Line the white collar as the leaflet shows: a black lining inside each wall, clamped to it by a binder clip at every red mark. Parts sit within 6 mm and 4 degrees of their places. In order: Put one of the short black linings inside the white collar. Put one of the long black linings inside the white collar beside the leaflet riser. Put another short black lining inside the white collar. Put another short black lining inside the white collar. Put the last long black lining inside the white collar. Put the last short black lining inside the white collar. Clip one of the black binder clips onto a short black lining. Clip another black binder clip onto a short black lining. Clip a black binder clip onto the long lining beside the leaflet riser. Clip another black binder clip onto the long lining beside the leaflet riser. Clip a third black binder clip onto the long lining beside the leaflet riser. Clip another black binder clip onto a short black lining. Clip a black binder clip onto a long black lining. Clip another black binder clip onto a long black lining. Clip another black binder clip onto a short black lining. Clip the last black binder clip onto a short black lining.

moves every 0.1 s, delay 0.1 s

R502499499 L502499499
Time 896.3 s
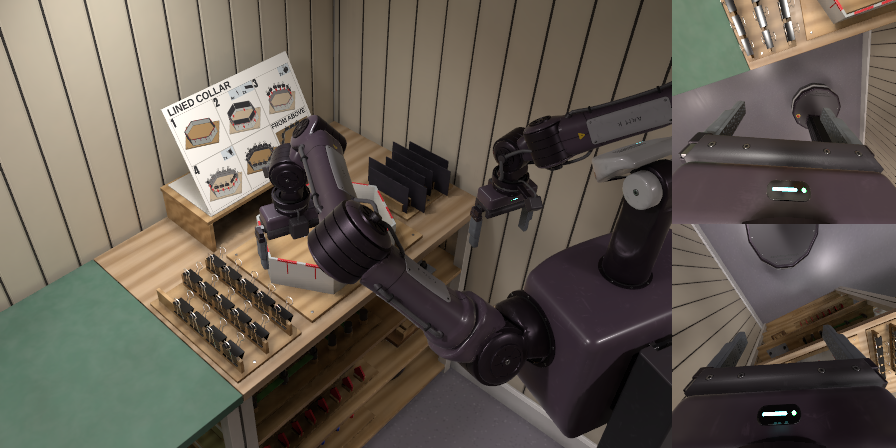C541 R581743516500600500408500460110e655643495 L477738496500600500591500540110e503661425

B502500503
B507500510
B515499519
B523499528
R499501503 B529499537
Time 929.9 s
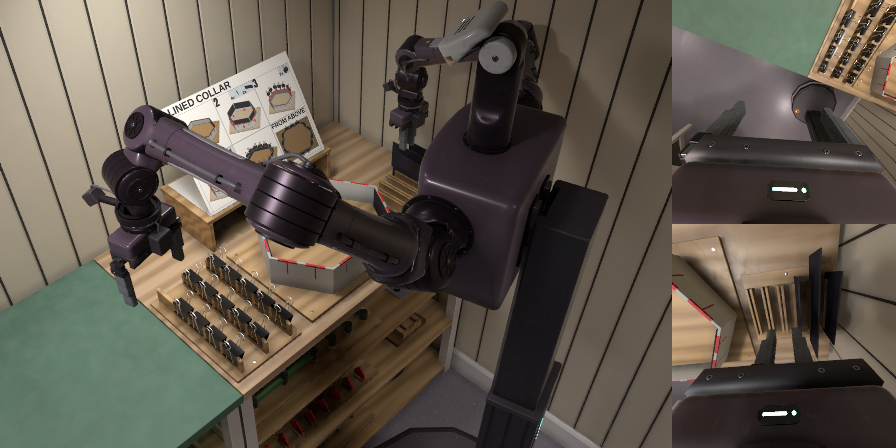C541 R550786659500600500572500570022e601686614 L421711456500600500549500587110e485635413

R512498508
hold
R500498498500500500500
hold
R500501499
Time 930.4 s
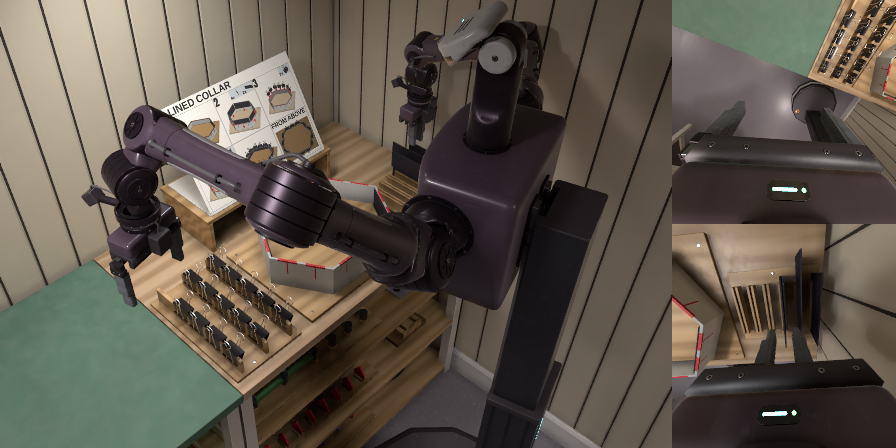C541 R555786662500600500570500572022e604686614 L421712456500600500549500587110e484635413

R500511499
R501522499
R501529499
R500530498
R501527498
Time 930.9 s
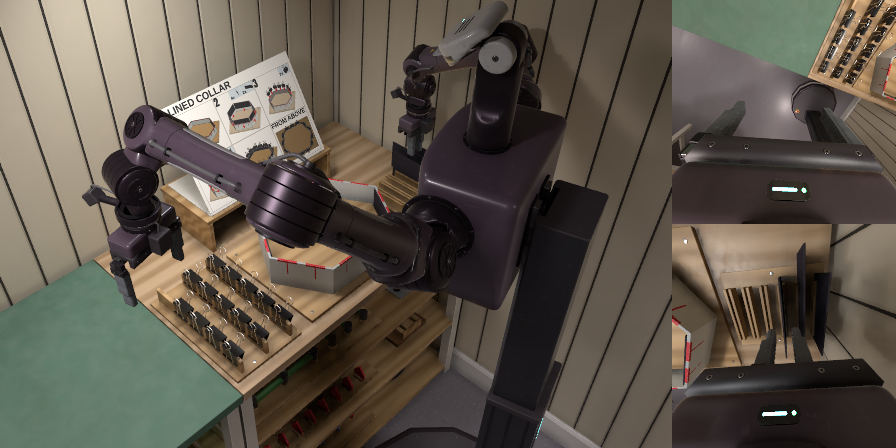C541 R555797662500600500570500572022e600688615 L421711456500600500549500587110e485635413

R501522498500500500478
R501511499
R501502499
hold
hold
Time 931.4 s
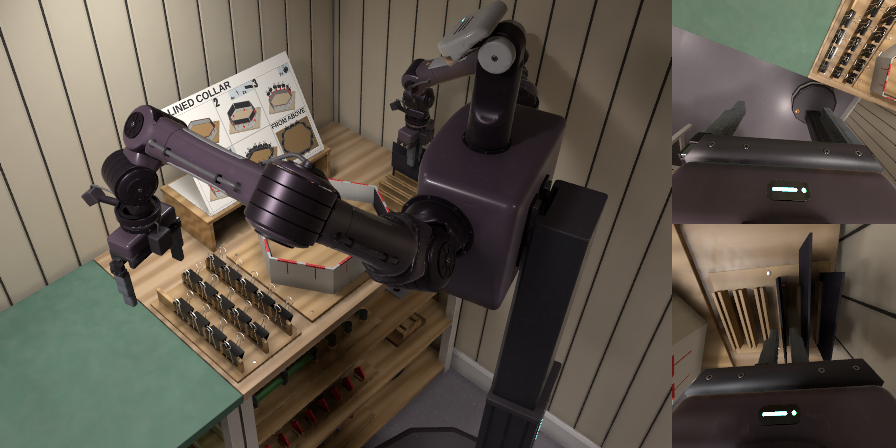C541 R555805662500600500570500572008e595692615 L421711456500600500549500587110e485635413

hold
R500496499
R500482499
R500465499
R501452498
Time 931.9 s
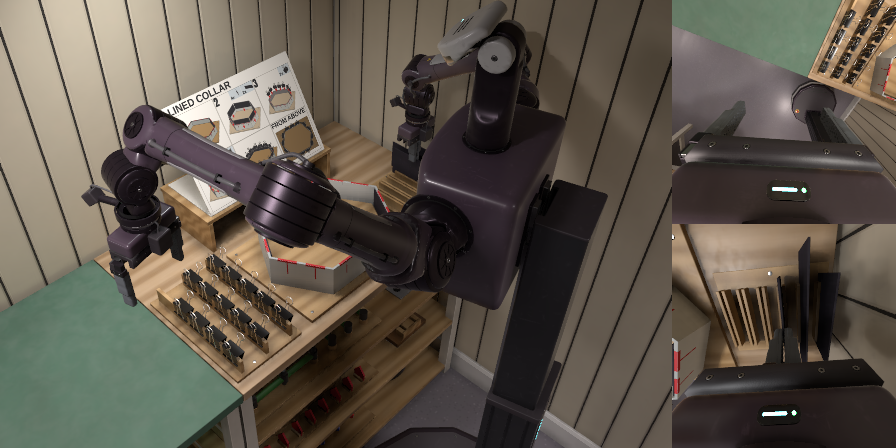C541 R555799662500600500570500572002e597691615 L421712456500600500549500587110e485635413

R500446496
R493449488500499500500
R484457476500497500500
R474474462500495499500
R465490451500493499500
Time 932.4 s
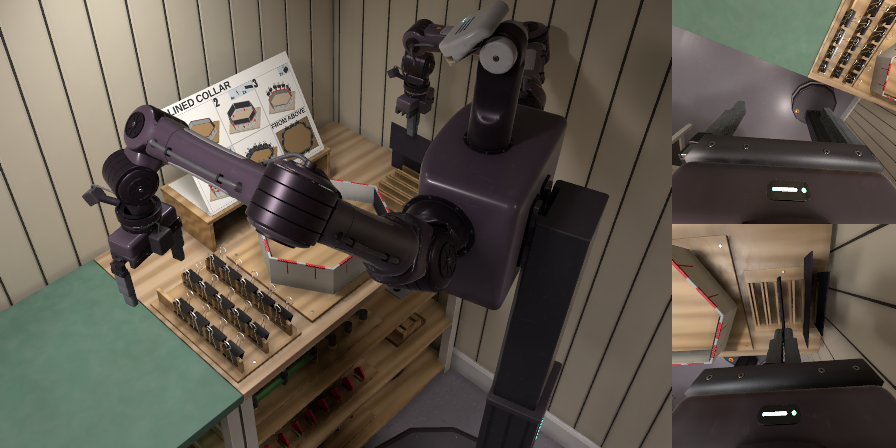C541 R550774655499600501567500574002e607686613 L422711456500600500549500587110e485635413

R461499446499492500500
R461502445499492500500
R462502445500492500500
R462502445500493500500e466492505
R462502446499493500500
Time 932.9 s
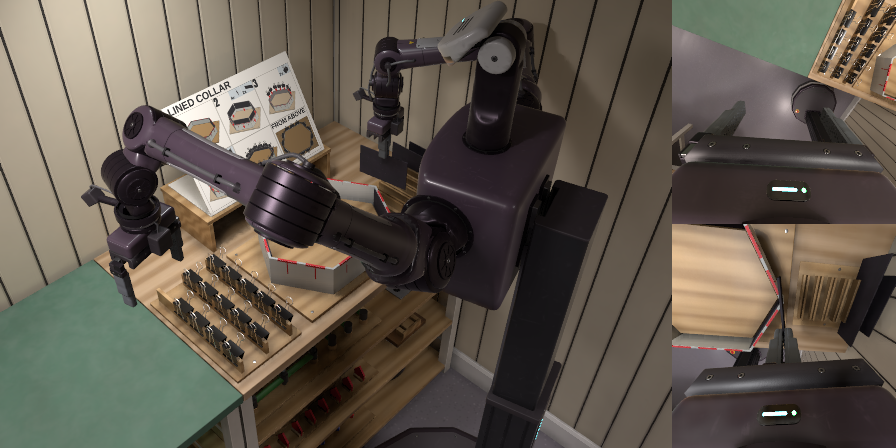C541 R528774626500600501556499583002e599685615 L421712456500600500549500587110e484635413

R462501447499492501500
R462502446500492501500
R463502446500492500500
R462502446500493500500
R462502446499493500500e442493486
